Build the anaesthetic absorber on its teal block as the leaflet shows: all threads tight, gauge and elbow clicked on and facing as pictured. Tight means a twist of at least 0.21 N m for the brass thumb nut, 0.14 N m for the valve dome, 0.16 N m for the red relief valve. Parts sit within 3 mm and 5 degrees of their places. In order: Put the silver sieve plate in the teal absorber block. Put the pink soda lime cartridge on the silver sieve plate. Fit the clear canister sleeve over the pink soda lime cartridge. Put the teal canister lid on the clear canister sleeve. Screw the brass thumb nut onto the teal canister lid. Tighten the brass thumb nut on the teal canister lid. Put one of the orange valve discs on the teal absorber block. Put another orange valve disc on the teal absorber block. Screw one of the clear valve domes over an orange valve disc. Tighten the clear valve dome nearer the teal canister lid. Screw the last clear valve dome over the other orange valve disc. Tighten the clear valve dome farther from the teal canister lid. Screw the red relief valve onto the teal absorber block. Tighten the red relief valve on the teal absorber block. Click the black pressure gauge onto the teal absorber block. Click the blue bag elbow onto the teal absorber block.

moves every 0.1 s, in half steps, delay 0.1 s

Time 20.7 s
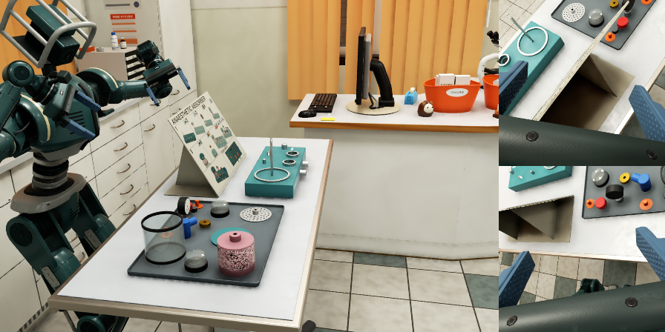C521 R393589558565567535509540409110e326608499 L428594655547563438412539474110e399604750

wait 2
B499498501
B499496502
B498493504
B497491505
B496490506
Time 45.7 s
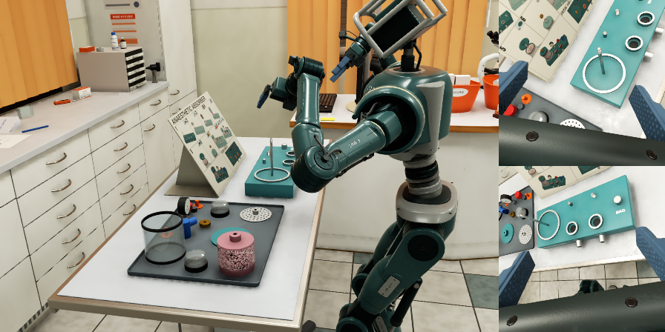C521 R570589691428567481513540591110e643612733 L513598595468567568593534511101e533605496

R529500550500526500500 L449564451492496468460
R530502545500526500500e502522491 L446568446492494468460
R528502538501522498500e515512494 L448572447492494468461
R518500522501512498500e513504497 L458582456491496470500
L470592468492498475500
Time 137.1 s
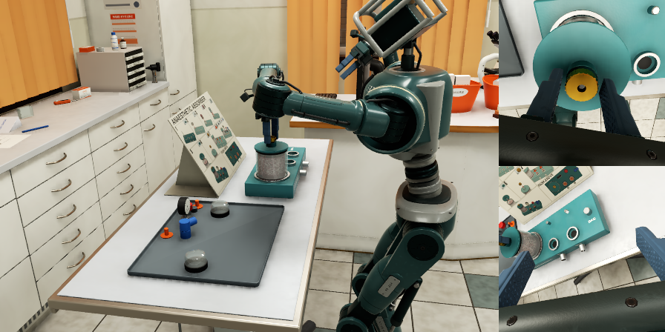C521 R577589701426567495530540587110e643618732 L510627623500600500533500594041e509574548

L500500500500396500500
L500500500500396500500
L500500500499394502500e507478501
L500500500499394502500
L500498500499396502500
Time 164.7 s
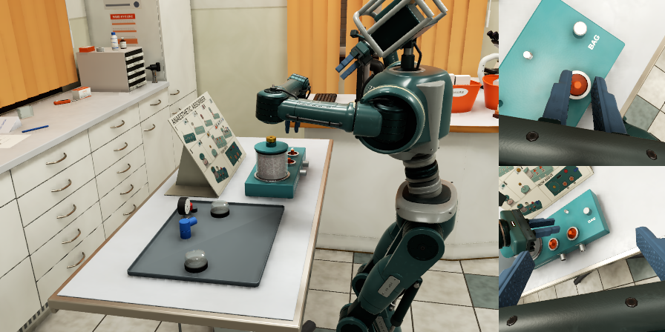C521 R577589701426567495530540587110e643618732 L530628671493587548599500514023e510582572

L474430446495486496540
L469452434494476495540
L465470425493468497532
L461486415491466495500
L456496405491466495500
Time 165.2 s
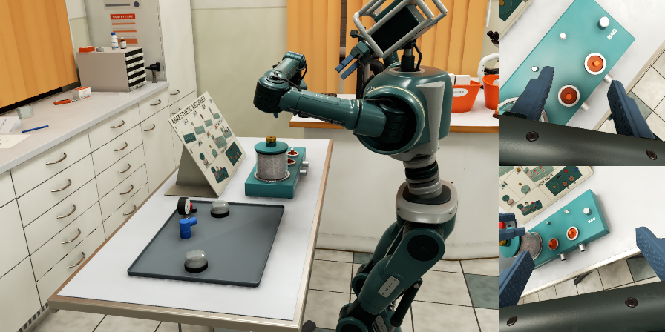C521 R577589701426567495530540587110e643618732 L522613654486590542594498534068e509574557

L454502401491466495500
L455506399491466495500
L455510399491468495500e511500419
L455512399491470495500
L457514401494472495500
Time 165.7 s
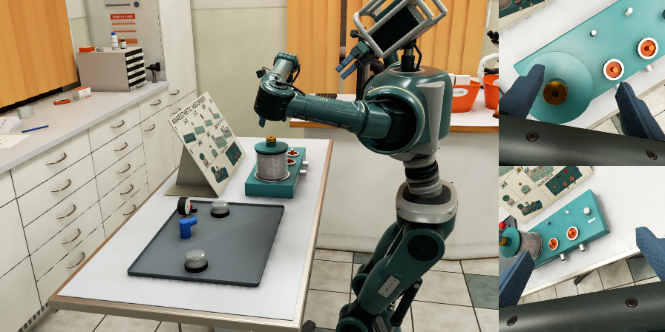C521 R577589701426567495530540587110e643618732 L508615624479593529577498564078e511575534

L457518401493472497500
L457522401493474497500
L457524401493476497500
L458524402493476497500
L459526405494476495500e536514436
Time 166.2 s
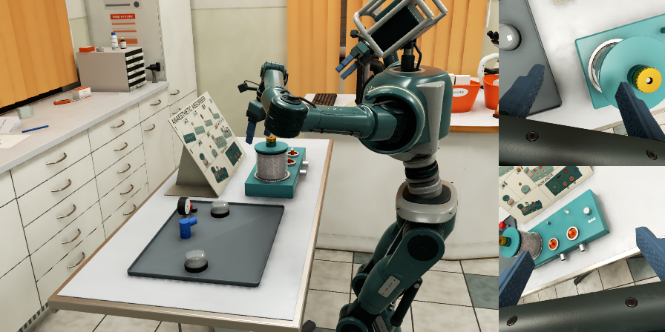C521 R577589701426567495530540587110e643618732 L497620599476595519561499579078e519581514

L461526409495474493500
L464524414498470493500
L465526415499466492500
L464528414498464490500
L464530414498466490500
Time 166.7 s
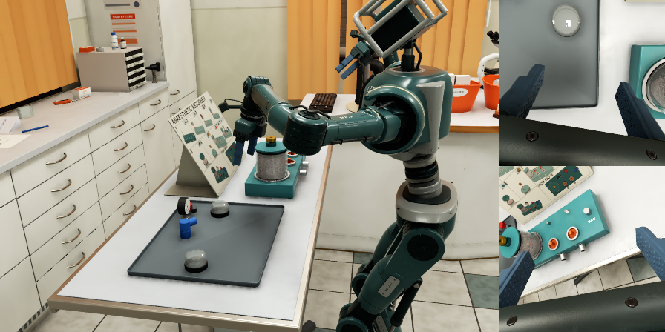C521 R577589701426567495530540587110e643618732 L485628573480598510533497594078e528586500

L464532411499466492500
L463532409499466492500
L463532409500464490500
L462534407499466492500
L462536407499466492500
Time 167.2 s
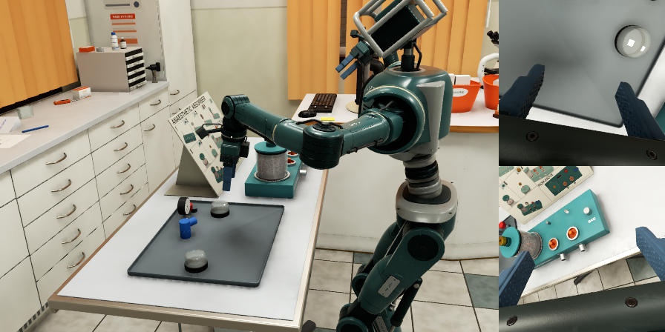C521 R577589701426567495530540587110e643618732 L475637548487599504500496600078e535591493

L463536409499468492500
L463536409499468492500
L462538410499468492500e500500503
L462538410499470492500
L462536413498472493500
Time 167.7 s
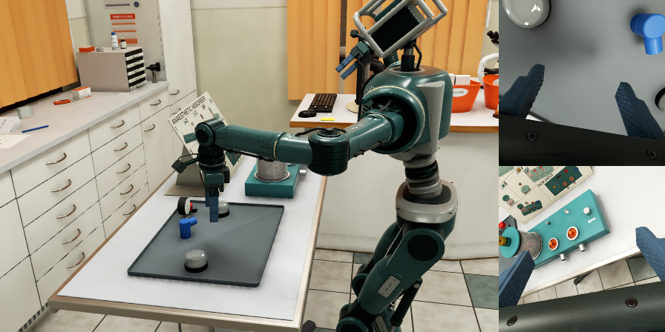C521 R577589701426567495530540587110e643618732 L465646525495600502472497596078e536592492

L464536417498472493500
L472528433499478494500
L481518456498484496500
L491508480
L497502495
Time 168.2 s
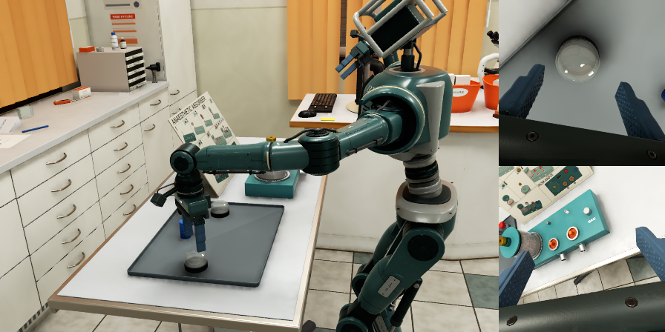C521 R577589701426567495530540587110e643618732 L458654507500600500453500588078e532594496

hold
hold
L501520498
L503540497
L503546497
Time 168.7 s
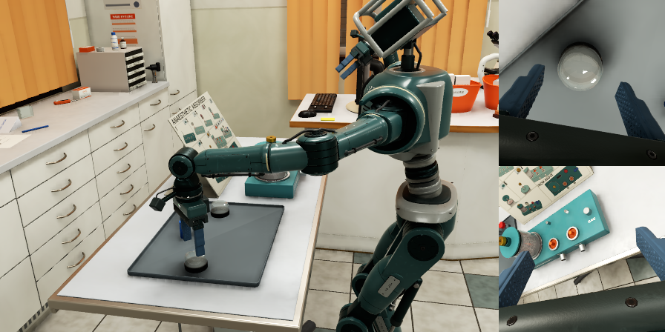C521 R577589701426567495530540587110e643618732 L458658506500600500453500588078e532595496

L502538501
L502522501
hold
hold
hold
L500500500500500500460
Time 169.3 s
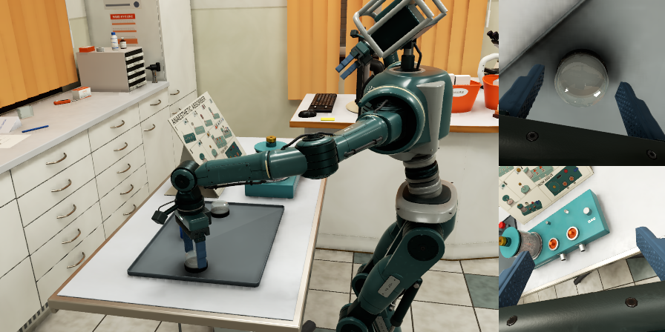C521 R577589701426567495530540587110e643618732 L458663506500600500453500588078e531596496

L500500500500500500460
L500500500500500500460
L500500500500500500460
L500500500500500500460
L500500500500500500490
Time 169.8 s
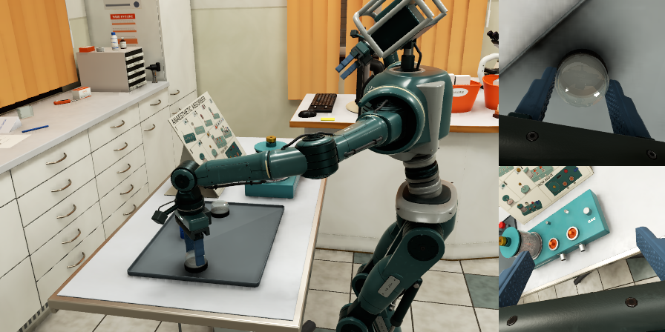C521 R577589701426567495530540587110e643618732 L458663506500600500453500588054e531596496

L500500500500500500490
L500500500500500500490
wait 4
L500476500
L501448506
L510428523500498500500
L520420542500496500500
L529430562500496500500
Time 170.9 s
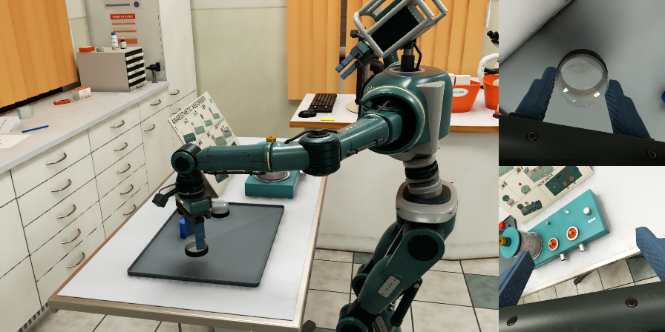C521 R577589701426567495530540587110e643618732 L460649511499600500452500588054e534593494

L537446579500496500500
L540454587501494498500e503482500
L541456590501494498500e497484503
L541458590501496498500e491490508
L541458590501496498500e488488511
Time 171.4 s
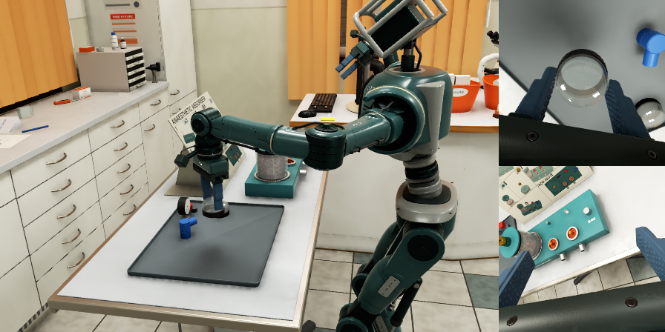C521 R577589701426567495530539587110e643618732 L472635537499600500448500585054e534590494

L541458590500494500500
L541458590
L541460590501496498500
L542462591501494498500
L542466591500494500500
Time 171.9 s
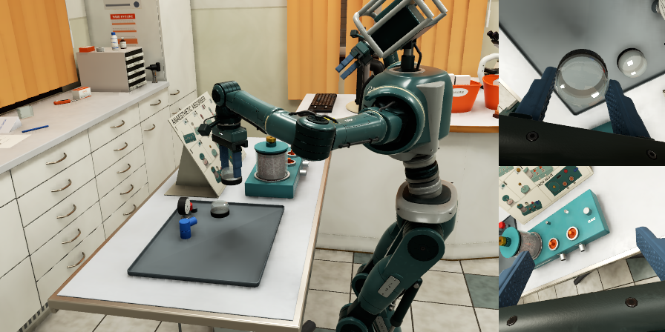C521 R577589701426567495530539587110e643617732 L483625559499600500444500583054e528585500

L542468591500494500500
L542470591e468472546
L543472594501496498500e467470553
L543474594501494498500e468472559
L543478594500494500500e469470567
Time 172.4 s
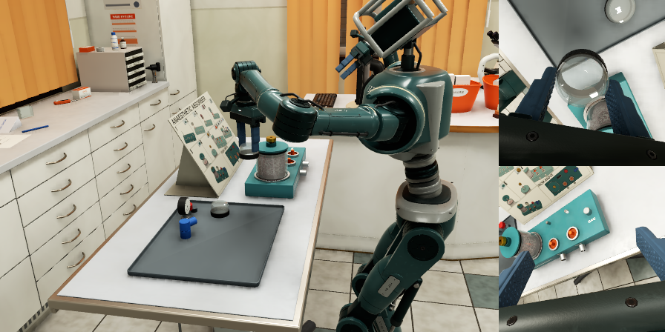C521 R577589701426567495530539587110e643618732 L496616586500600500439500579054e519578515

L544480595500494500500
L544484595501494498500
L544486595503494500500
L544488595502496501500
L544490595500496500500
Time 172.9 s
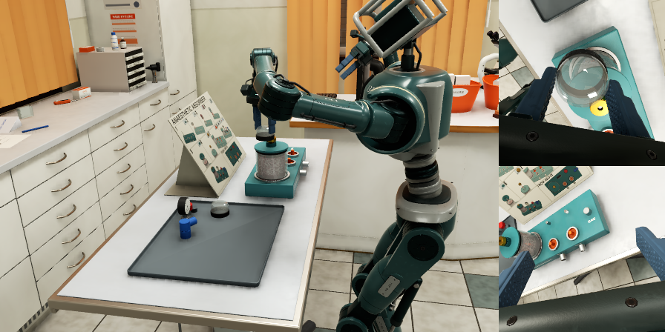C521 R577589701426567495530539587110e643618732 L509612613500600500435500576054e512571536

L546492596500494500500
L546496596502494501500
L544502595502494501500
L542518591501494498500
L539538585501494498500
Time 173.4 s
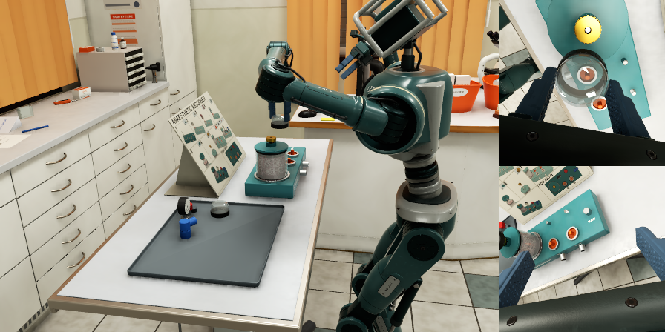C521 R577589701426567495530539587110e643618732 L520613636500600499431500572054e512567562

L533562570
L525582551502498501500
L515594530
L507594513
L502576504
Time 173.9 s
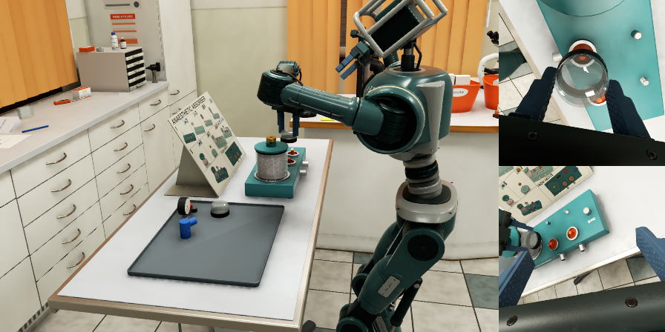C521 R577589701426567495530539587110e643618732 L526635648500600500429500571054e512576575

L502552501
L500526500
hold
hold
hold
L500510500
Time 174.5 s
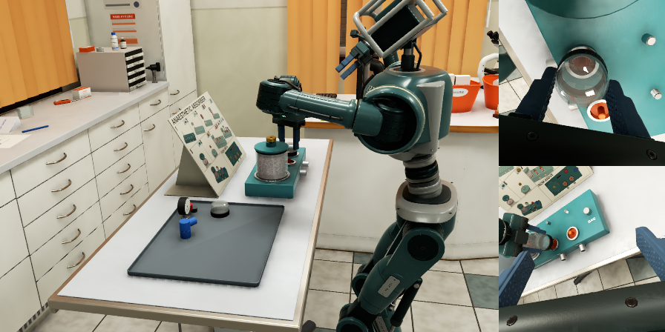C521 R577589701426567495530540587110e643618732 L526642649500600500430500571054e511580575

L500518500
L500524500
L500524500
L500522500
L500518500e500504503
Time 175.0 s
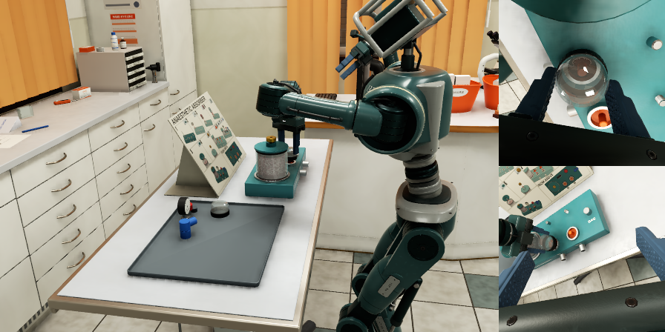C521 R577589701426567495530540587110e643618732 L526647649500600500430500571054e511583576

L500516500e502498504
L500514500e500502503
L500508500
hold
hold
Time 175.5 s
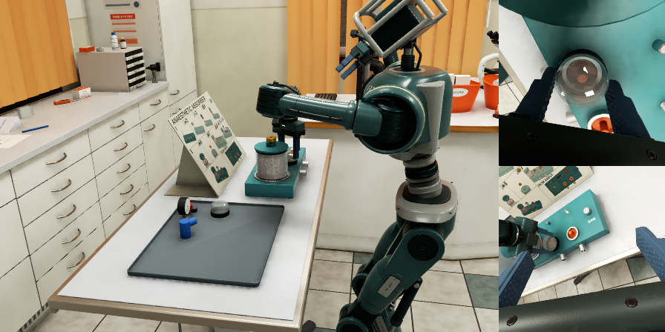C521 R577589701426567495530540587110e643618732 L526650649500600500430500571054e511583576

hold
L500504500500516500500
L500504500500538500500
L500504500500568500500
L500504500500594500500
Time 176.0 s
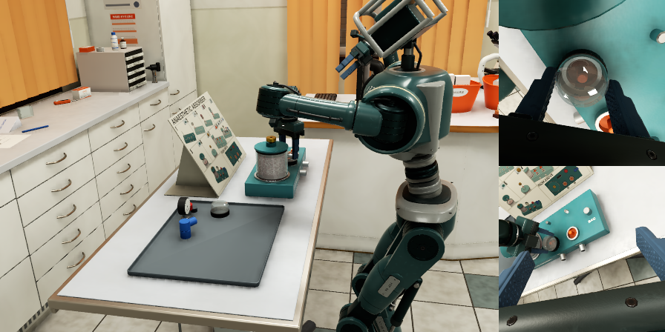C521 R577589701426567495530540587110e643618732 L526650649500600500461500592054e511584576

L500504500500608500500
L500504500500610500500
L500504500501608498500
L500504500501608498500
L500504500500610500500
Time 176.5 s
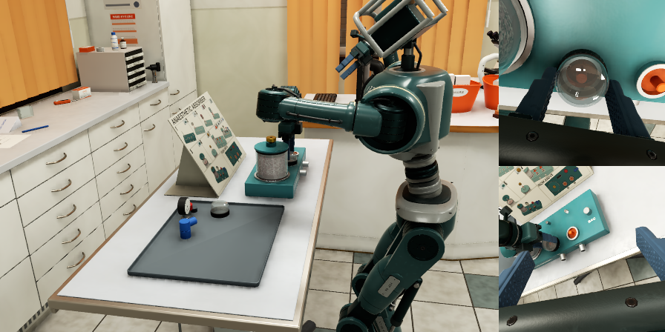C521 R577589701426567495530540587110e643618732 L526650649499600500558500582054e510586576

L500504500501610498500
L500504500500608497500
L500504500501610498500
L500504500501610498500
L500502500500608497500
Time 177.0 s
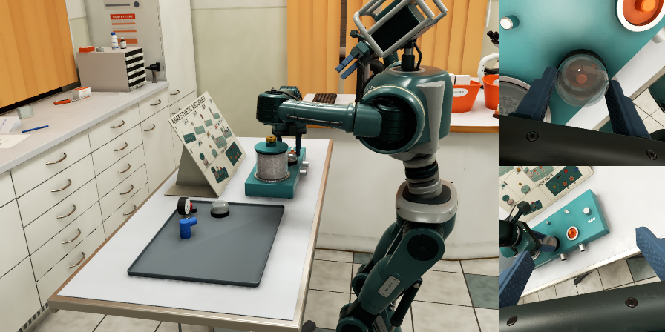C521 R577589701426567495530540587110e643618732 L526650649499600500600501503054e510588576

L500502500500608497500
L500502500500610497500
L500502500500608497500
L500502500500608497500
L500502500500608497500
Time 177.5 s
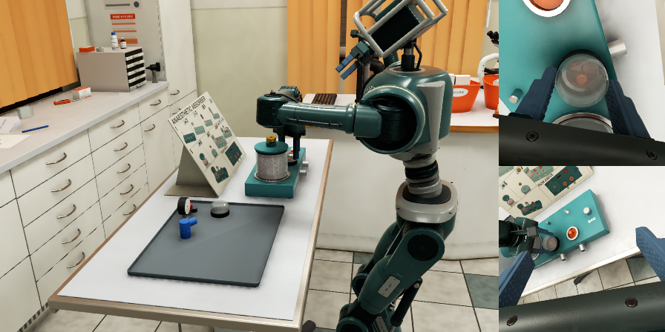C521 R577589701426567495530540587110e643618732 L526650649499600501554501416054e510590575

L500502500498608499500
L500502500498608499500
L500502500498600499500
L500502500498562499500
L500500500498522499500
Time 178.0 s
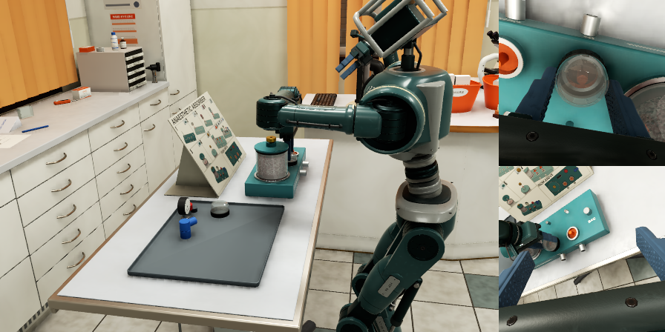C521 R577589701426567495530540587110e643618732 L526650649500600501470501405054e510592575

hold
hold
L500502500499500502510
hold
hold
L500500500498500499500
